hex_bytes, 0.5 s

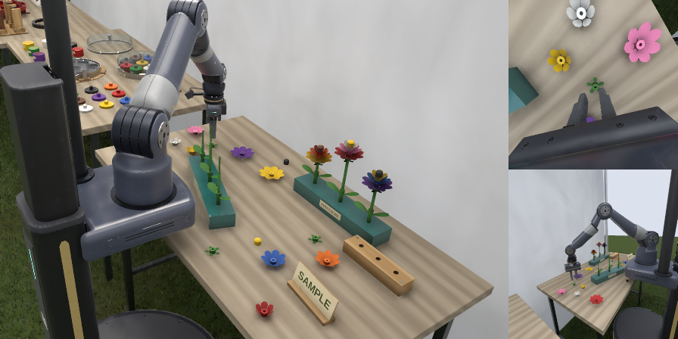R -96 817 1606, 0 100 0, -13 0 99, 23. Base. Camera 876, 3 51 86, 100 -6 0

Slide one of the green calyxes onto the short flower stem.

80882080E800800800CA3800800800
